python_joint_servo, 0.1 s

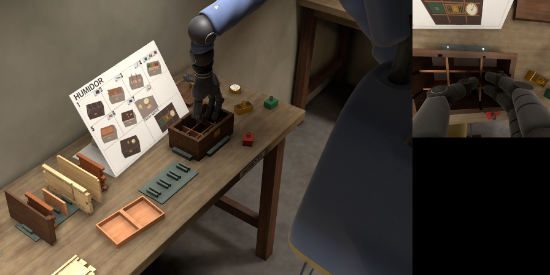R joints 114 23 -126 108 -65 11 -106, 731 -130 80, 2 -12 -99, 11 -99 12, 12, tips 0 -18 176, 15 17 178, -15 16 178. Torso joints 693. Base. Camera -328 948 1175, 55 -56 -62, -71 -70 0
arm.servo_j([1.994, 0.400, -2.207, 1.889, -1.143, 0.189, -1.846])
arm.gripper.move(0.012)
arm.move_thumb(0.000, -0.018, 0.176)
arm.move_index(0.015, 0.017, 0.178)
arm.move_middle(-0.015, 0.016, 0.178)
torso.move(0.693)
base.move(0.000, 0.000, 0.000)

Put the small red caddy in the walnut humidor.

arm.gripper.move(0.015)
arm.move_thumb(0.000, -0.020, 0.176)
arm.move_index(0.015, 0.019, 0.178)
arm.move_middle(-0.015, 0.017, 0.178)
